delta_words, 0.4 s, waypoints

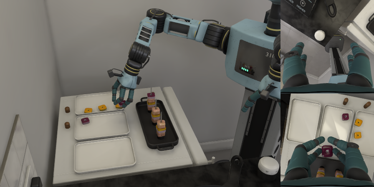R -95 692 972, -38 91 -16, -37 1 93, 5, tips 19 -13 128, 19 8 127, -19 22 130, -19 -22 130. L 379 553 700, 0 100 0, -71 0 70, 112, tips 19 66 131, 19 -66 131, -19 -66 131, -19 66 131. Base. Camera 837, -1 56 83, 100 1 0

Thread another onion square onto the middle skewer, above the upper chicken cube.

R right 117 up 36 away 18 tipaway 1 cw 9 tipright 1 close 1t500500500i500500499m500485495r500514496 L right 0 tipaway 0 B500500500
